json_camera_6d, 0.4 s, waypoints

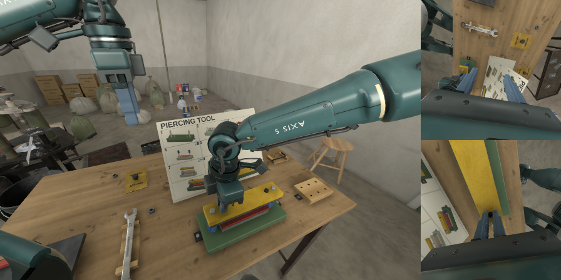R 32 178 384, 0 85 53, 31 50 -81, 11. L -173 -60 315, 0 85 53, -37 -49 79, 58. Base. Camera 474, 0 -85 -53
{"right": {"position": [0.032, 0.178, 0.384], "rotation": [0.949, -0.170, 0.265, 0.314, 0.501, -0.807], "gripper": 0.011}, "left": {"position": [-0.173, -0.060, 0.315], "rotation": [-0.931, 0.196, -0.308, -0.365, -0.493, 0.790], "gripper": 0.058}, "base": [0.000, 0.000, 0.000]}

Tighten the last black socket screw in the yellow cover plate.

{"right": {"position": [0.032, 0.172, 0.381], "rotation": [0.285, -0.507, 0.813, 0.958, 0.152, -0.242], "gripper": 0.026}, "left": {"position": [-0.173, -0.060, 0.315], "rotation": [-0.931, 0.195, -0.309, -0.365, -0.493, 0.790], "gripper": 0.058}, "base": [0.000, 0.000, 0.000]}
